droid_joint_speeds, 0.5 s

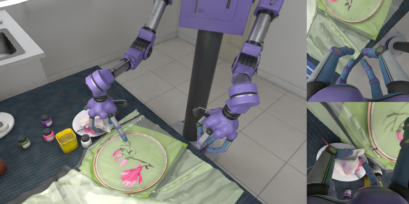R joints 33 11 66 51 -125 61, 659 -384 49, -2 -5 -100, 93 -38 0, 50, tips 0 -35 179, 146 0 157, 0 35 179, -146 0 158. L joints 38 -9 72 59 -133 113, 690 100 144, 6 -29 -96, -56 -80 21, 35, tips 0 27 179, 27 0 179, 0 -27 179, -26 0 179. Camera 1280 70 844, -72 -23 -66, -32 95 1

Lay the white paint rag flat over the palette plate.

[0.03, 0.05, 0.19, 0.30, -0.37, 0.23, 0.75, 0.000, 0.000, 0.000, 0.000, 0.000, 0.000, 0.000, 0.000, 0.000, 0.000, 0.000, 0.000, 0.00, 0.00, 0.00, 0.00, 0.00, 0.00, 0.82, 0.000, 0.000, 0.000, 0.000, 0.000, 0.000, 0.000, 0.000, 0.000, 0.000, 0.000, 0.000]
